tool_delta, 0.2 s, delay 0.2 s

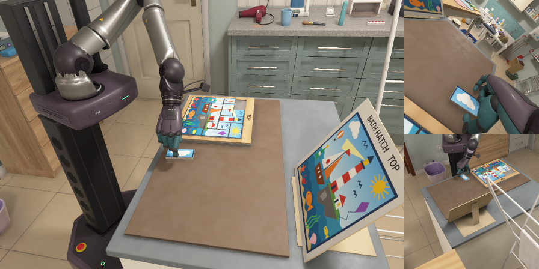R -104 547 692, 0 100 0, -8 0 -100, 37, tips 15 11 114, 15 83 114, 6 43 74, -10 40 66, -21 39 60. Camera 579, -3 58 81, 100 5 0

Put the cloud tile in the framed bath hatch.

R501502505500500512499t500500500m500500500r500500500l500500500
